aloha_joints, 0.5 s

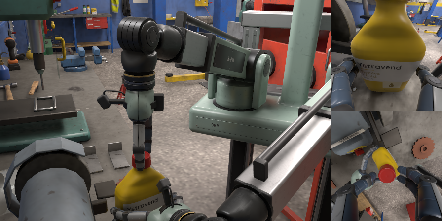R joints 10 106 84 0 -106 145, 527 -256 1108, 0 0 -100, -91 -42 0, 46, tips 0 -32 146, 12 31 147, -12 31 147. L joints -20 77 241 68 -97 -16, 532 -248 984, -50 -79 -34, -84 54 0, 115, tips 0 67 146, 12 -65 147, -12 -65 147. Torso joints 702. Camera 1032 36 1429, -85 -40 -36, -43 90 0
[-0.355, 1.352, 0.241, 1.182, -1.689, -0.284, 0.91, 0.000, 0.067, 0.146, 0.012, -0.065, 0.147, -0.012, -0.065, 0.147, 0.175, 1.854, 0.084, -0.003, -1.854, 2.529, 0.37, 0.000, -0.032, 0.146, 0.012, 0.031, 0.147, -0.012, 0.031, 0.147, 0.702]

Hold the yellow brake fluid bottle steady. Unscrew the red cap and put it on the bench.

[-0.355, 1.352, 0.240, 1.182, -1.689, -0.283, 0.76, 0.000, 0.047, 0.149, 0.012, -0.049, 0.149, -0.012, -0.050, 0.149, 0.177, 1.851, 0.083, -0.003, -1.850, 2.527, 0.15, 0.000, -0.024, 0.145, 0.012, 0.022, 0.147, -0.012, 0.022, 0.147, 0.702]
